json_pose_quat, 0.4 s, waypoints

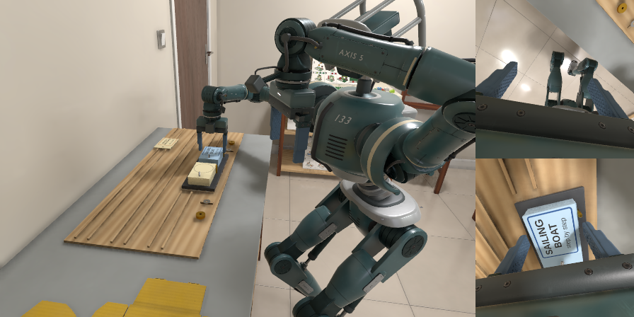R 405 -330 70, 1 0 -100, -91 40 0, 84. L 357 215 309, 0 0 -100, 0 -100 0, 110. Base. Camera 619 758 560, -25 -87 -43, -96 27 2
{"right": {"position": [0.405, -0.330, 0.070], "rotation": [0.003, -0.546, 0.838, 0.000], "gripper": 0.084}, "left": {"position": [0.357, 0.215, 0.309], "rotation": [0.000, 1.000, 0.001, 0.000], "gripper": 0.110}, "base": [0.000, 0.000, 0.000]}

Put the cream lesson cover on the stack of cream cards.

{"right": {"position": [0.508, -0.438, 0.089], "rotation": [0.004, -0.546, 0.838, 0.000]}}
